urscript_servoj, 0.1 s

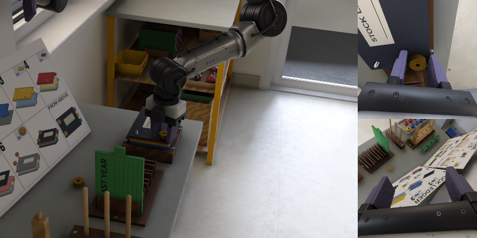R joints -4 7 4 134 32 -79 130, 434 -201 417, 71 42 -57, 68 -61 40, 94. L joints 5 23 -48 91 20 -77 26, 320 147 78, 0 -1 -100, 32 95 -1, 37. Torso joints 644. Base. Camera 1425 349 794, -85 -13 -51, -19 98 7
servoj([-0.0759, 0.1228, 0.0622, 2.3468, 0.5603, -1.3781, 2.2671]) # right
rq_move(0) # right
servoj([0.0915, 0.4045, -0.8408, 1.5810, 0.3495, -1.3444, 0.4553]) # left
rq_move(156) # left
set_torso([0.644])
set_base([0.000, 0.000, 0.0000])

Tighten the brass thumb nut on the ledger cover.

servoj([-0.0776, 0.1227, 0.0624, 2.3453, 0.5604, -1.3751, 2.2652]) # right
servoj([0.0173, 0.3289, -0.7024, 1.5769, 0.2638, -1.3824, 0.8267]) # left
set_torso([0.645])
